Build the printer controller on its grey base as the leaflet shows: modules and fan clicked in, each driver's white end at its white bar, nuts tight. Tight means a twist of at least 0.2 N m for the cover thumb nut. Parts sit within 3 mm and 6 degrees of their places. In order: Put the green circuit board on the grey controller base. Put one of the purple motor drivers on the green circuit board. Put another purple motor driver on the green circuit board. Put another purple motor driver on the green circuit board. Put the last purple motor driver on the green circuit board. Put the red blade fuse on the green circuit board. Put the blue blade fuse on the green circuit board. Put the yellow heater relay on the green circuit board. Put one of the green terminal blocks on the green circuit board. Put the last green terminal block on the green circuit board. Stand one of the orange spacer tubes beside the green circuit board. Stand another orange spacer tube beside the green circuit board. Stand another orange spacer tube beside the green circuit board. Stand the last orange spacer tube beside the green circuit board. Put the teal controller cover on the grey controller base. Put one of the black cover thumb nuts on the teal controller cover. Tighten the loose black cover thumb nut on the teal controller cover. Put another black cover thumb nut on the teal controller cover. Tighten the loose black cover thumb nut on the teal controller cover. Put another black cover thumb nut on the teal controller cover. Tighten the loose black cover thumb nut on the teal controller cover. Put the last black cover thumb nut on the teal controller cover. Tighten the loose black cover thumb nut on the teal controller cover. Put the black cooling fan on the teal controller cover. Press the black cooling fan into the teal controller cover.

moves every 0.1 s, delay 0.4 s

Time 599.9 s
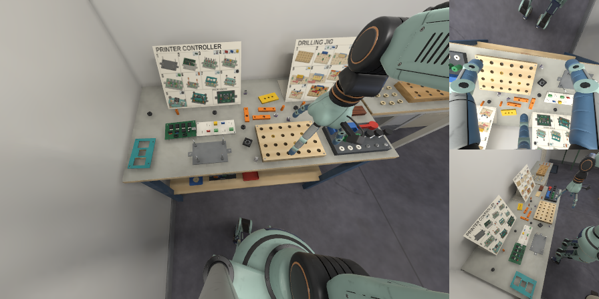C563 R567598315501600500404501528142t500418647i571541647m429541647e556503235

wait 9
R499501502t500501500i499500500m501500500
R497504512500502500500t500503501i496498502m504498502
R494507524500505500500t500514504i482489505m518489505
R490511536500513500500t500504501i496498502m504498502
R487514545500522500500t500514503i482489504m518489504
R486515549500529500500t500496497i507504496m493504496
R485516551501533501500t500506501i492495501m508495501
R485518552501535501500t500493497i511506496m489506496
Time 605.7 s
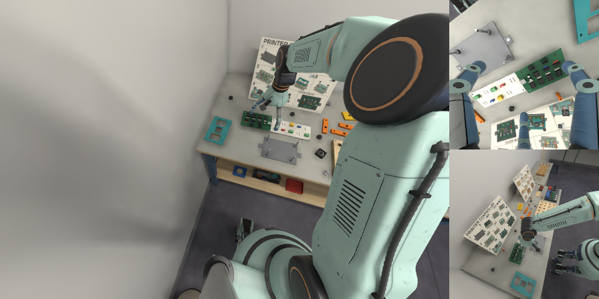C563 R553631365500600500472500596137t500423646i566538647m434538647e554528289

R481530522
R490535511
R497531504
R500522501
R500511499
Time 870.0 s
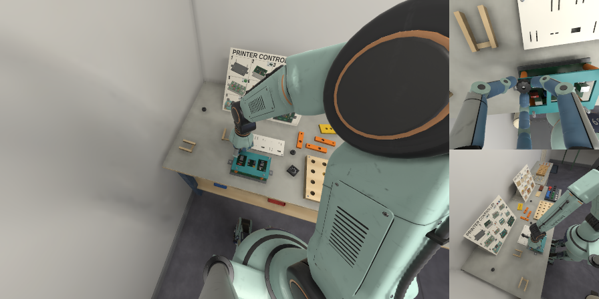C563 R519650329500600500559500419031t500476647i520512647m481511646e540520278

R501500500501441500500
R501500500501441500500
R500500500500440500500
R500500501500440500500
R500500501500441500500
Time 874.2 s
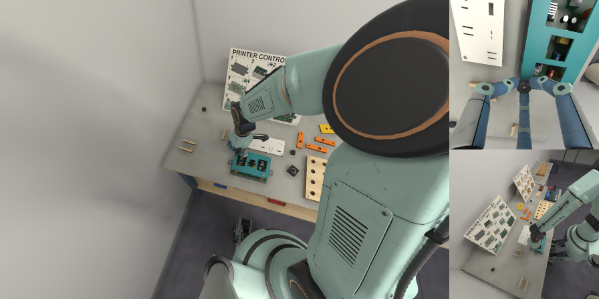C563 R519650330500600500432500427021t500481647i516509646m485509646e540520278

R500500501499560501500
R500500500499561501500
R501500500500559500500
R500500500500559500500
R500500500500559500500
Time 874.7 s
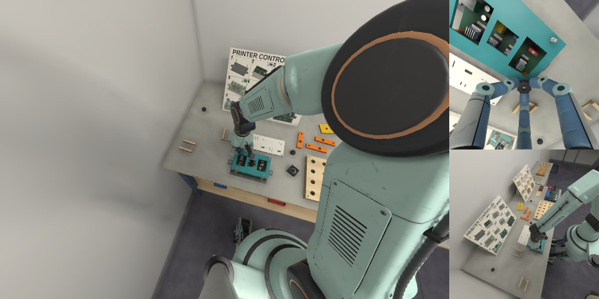C563 R519650330500600500404500529020t500482647i516509647m485509646e540521279

R501500500500559500500
R501500500500559500500
R501500500500560501500
R500500500500560501500
R500500500499560500500m508493495
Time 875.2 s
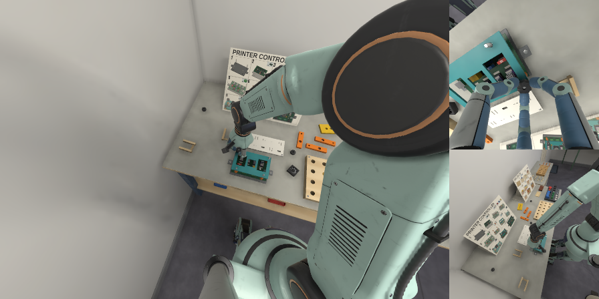C563 R519650330500600500485500599020t500482647i516509647m485509646e540521279

R500500500499560500500
R500500499500559500500
R500500499500560500500
R500501499500560500500
R500501499500559500500
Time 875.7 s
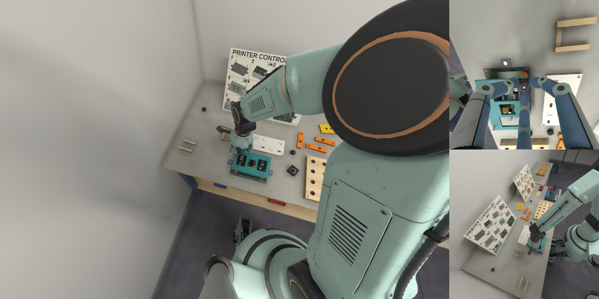C563 R519650330500600500582500557020t500482647i516509647m485509646e540521279

R500500499499560500500
R500500500499557500500t500507497i491495496m506495497
R500500500500535500500t500503499i497499499m502498499
R500499499500512500500t500499500i501501500m499501500
Rt500497500i503502500m497502500
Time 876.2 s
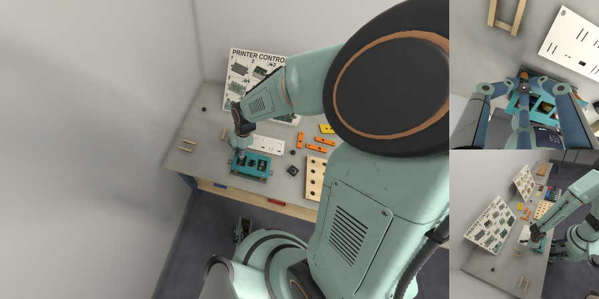C563 R519650329500600500587500451020t500482647i516509647m485509646e540520278

R500500500t500495500i504503500m496503500
Rt500495499i505503499m495503500
Ri503502500
R500500500500496500500t500499500
R500500500500475500500
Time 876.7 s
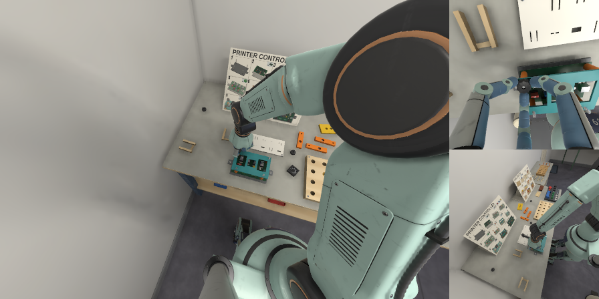C563 R519650329500600500559500419025t500479647i518510647m483510646e540520278

R501500500500453500500
R501501500501442500500
R501501501501440500500
R500500501500440500500
R500500500500442500500
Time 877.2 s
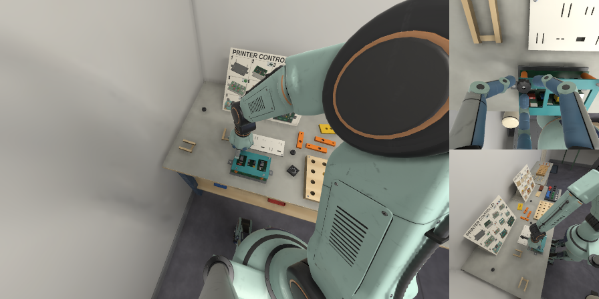C563 R519650329500600500577500437034t500475647i522513647m479513646e540520278

R500500500500441500500
R500500501501440500500
R500500501501441500500
R500500501500441500500
R500500501500441500500
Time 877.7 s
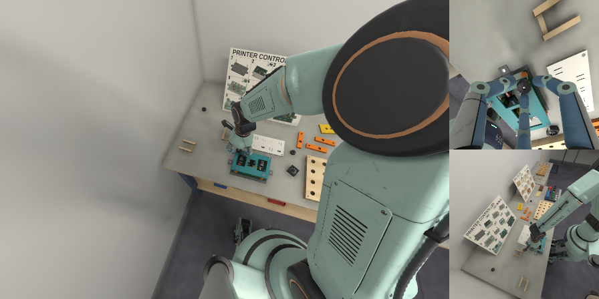C563 R519650329500600500591500542034t500475647i522513647m479513646e540521279

R500500501500441500500
R500500500500441500500
R499500500500441500500
R499500500501439500500
R499500500501440500500
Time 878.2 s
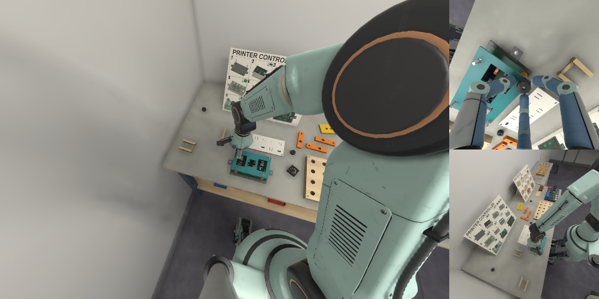C563 R519650330500600500502500600034t500475647i522513647m479513646e540521279

R499500500500441499500
R499500500500441499500
R500500500500440500500
R500500499500441500500
R500500499501441500500
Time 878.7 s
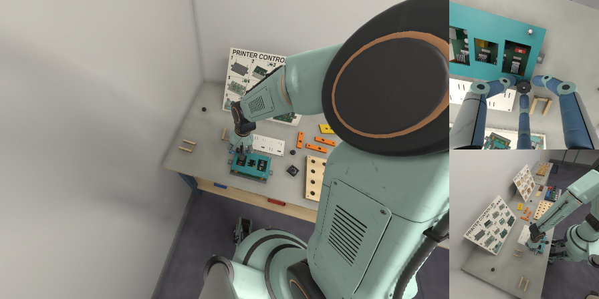C563 R519650330500600500411500545034t500475647i522513647m479513646e540521279

R500500499501440500500
R500500499500440500500
R500500499500441500500
R500500500500441500500
R500500500501445500500t500506500i495497500m503498501
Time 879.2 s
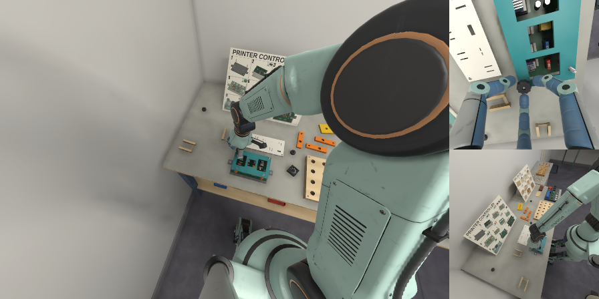C563 R519650330500600500421500439034t500475647i522513647m479513646e540521279

R500500500501466500500
R500500500500488500500t500506500i495497500m504498501
Rt500506500i495497500m505497500
Rt500501499i499499499m505497499
R500500499i500500499m506497499
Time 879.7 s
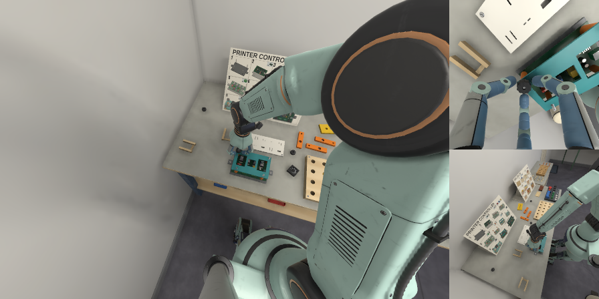C563 R519650329500600500513500401030t500478647i520512647m480512647e540521279

Rt500508497i493495497m506496497
Rt500519492i480489490m517490490
R501500500500504500500t500524488i473485484m524486484
R500500500500523500500t500524487i473484482m525486483
R500499500500543500500t500526486i472483480m528484480
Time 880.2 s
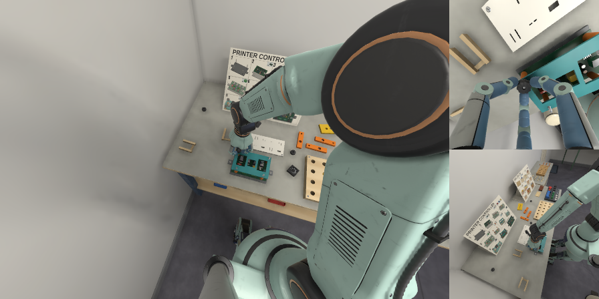C563 R519650329500600500517500402023t500480647i518510647m485509647e540521279

R500499500499553500500t500528483i469481476m530482476
R500499500499555500500t500529483i467481475m531481475
R500499500500555500500
R500499500500556500500
R500499500500555500500
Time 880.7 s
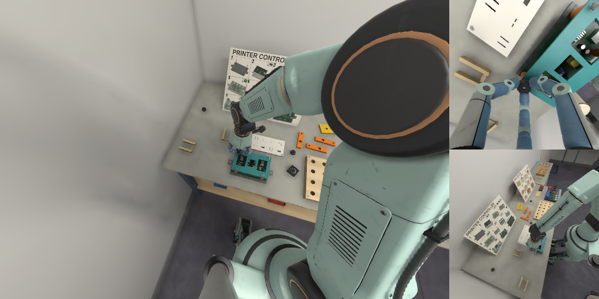C563 R519650330500600500474500403019t500483647i516509646m486509646e540521279

R500499500500554500500
R500499500500555501500
R500499500499556501500
R500499500499556500500
R500499500500555500500
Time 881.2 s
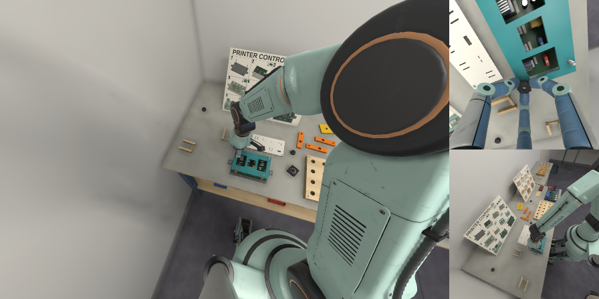C563 R519651330500600500404500473019t500483647i515509646m486509646e540521279

R500499500500555500500
R500499500500555500500
R500499500500555500500t500523487i472484481m524483482
R500499500500556501500t500521489i474487484m521484485
R500499500500556501500t500522488i472487482m522482483
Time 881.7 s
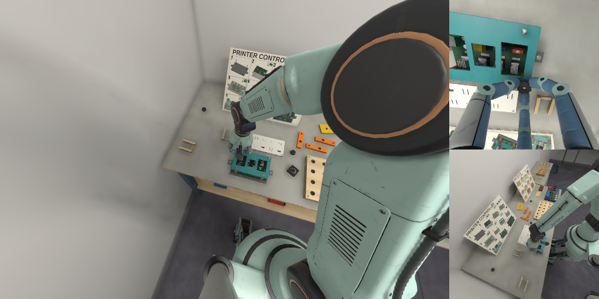C563 R519651330500600500428500569019t500483647i516509646m486509646e540521279

R500499500500552500500t500525486i469486479m525481480
R499499500500532500500t500527484i466484475m527479477
R499499501500511500500t500528483i464485474m527477476
hold
Ri463487474m525475476
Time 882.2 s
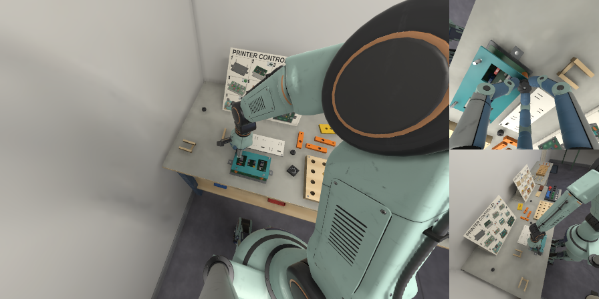C563 R519651330500600500523500597019t500483647i517507647m488510646e540521279

Rt500522488i470489482m522483483
R499499501500498500500t500508497i489496496m507493496
R499499501500497500500t500499500i501500500m499500500
Rt500497500i503501500m497501500
R500499501500499500500t500495499i504502499m496502499
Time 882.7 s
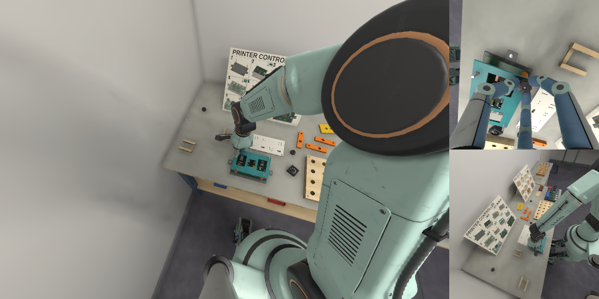C563 R519651330500600500540500592019t500483647i518506647m489511646e540521279

R500499500t500494499i505505499m492502499
Rt500494499i502505500m492501500
Rt500498500m494500501
Ri499502500m498499501
hold
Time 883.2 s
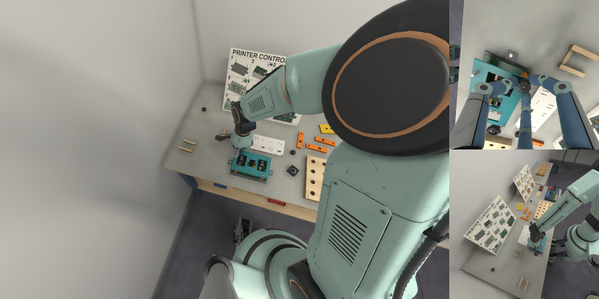C563 R519650330500600500538500593027t500478647i521507647m485513646e540521279

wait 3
R506489500t500498500i501501500m498501500
R514479501500501500500
R533483502500504500500
R551493502500506500500i501501500m499500500
R561499503500507500500
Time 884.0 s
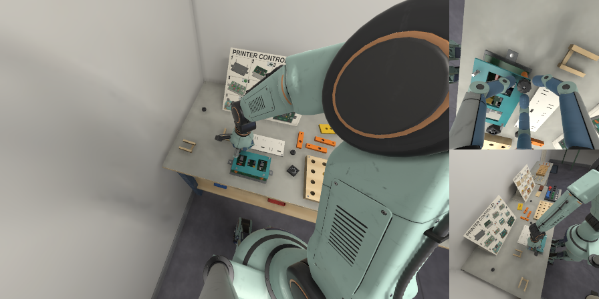C563 R519650330500600500537500593034t500475647i522512646m479513647e540521279

R563500504500508500500
R565501503500509499500
R563501502500509499500
R564501503500510499500
R564501503500510499500
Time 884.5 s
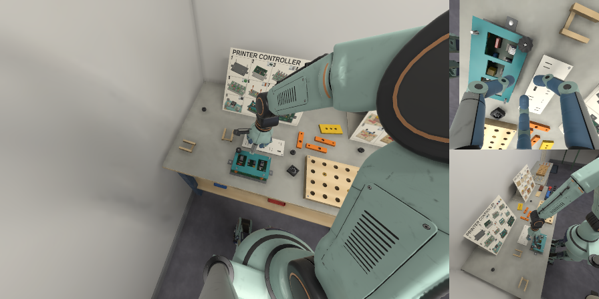C563 R539644330499600500544500590038t500473647i523513646m477514647e550516274

R564501503500511499500
R565501503500512499500
R566501504500512499500
R563501504500511499500
R564502503500511499500
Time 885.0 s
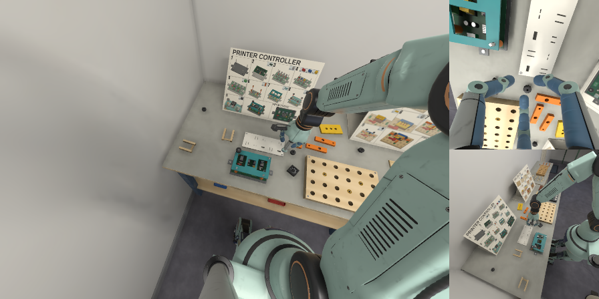C563 R574644332499600500560501580038t500473647i524513646m477513647e563517274

R564501503500511499500
R564501503500511499500
R563501503500511499500
R564501504500510499500
R563501504500509499500
